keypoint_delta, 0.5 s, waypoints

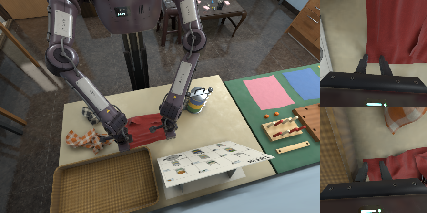R -178 831 237, 0 100 0, -24 0 97, 30. L 49 831 302, 0 100 0, -24 0 97, 30. Base. Camera 844, 1 86 51, 100 -1 0

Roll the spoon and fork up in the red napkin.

R500503500499500506502500495 L501502500501500494498500506
